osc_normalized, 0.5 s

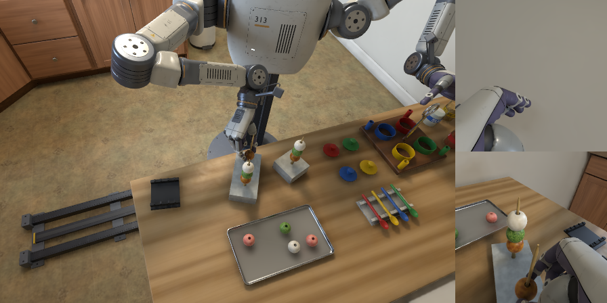R 431 -40 79, 28 35 -89, 79 -62 1, 13, tips 15 27 125, 15 67 126, 7 44 67, -10 41 59, -21 41 54. L 371 443 295, 87 -48 -6, -46 -78 -42, 96, tips 15 12 123, 21 -106 124, 4 -106 125, -13 -107 122, -28 -104 102. Base. Camera 921 -95 755, -59 -1 -81, -9 99 5

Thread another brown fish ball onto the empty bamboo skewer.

[-0.001, 0.000, 0.030, 0.000, 0.000, 0.000, 0.60, -0.002, -0.074, 0.007, -0.006, 0.074, 0.008, 0.000, 0.000, 0.000, 0.000, 0.000, 0.000, 0.000, 0.000, 0.000, 0.000, 0.000, 0.000, 0.000, 0.000, 0.000, -1.00, 0.000, 0.000, 0.000, 0.000, 0.000, 0.000, 0.000, 0.000, 0.000, 0.000, 0.000, 0.000, 0.000, 0.000, 0.000, 0.000, 0.000, 0.000]
